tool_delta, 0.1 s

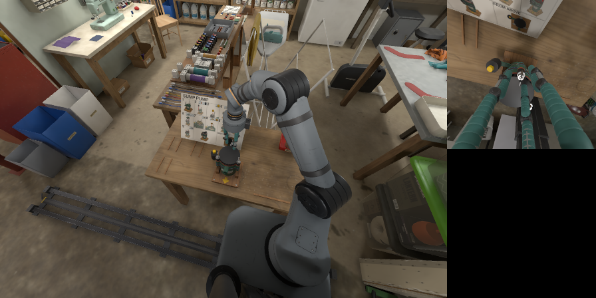R 47 699 489, 0 100 -1, 71 1 70, 44. Base. Head 15 57. Camera 914, 0 84 54, 100 0 0

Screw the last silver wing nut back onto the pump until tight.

R500500500500500495500 B500500500
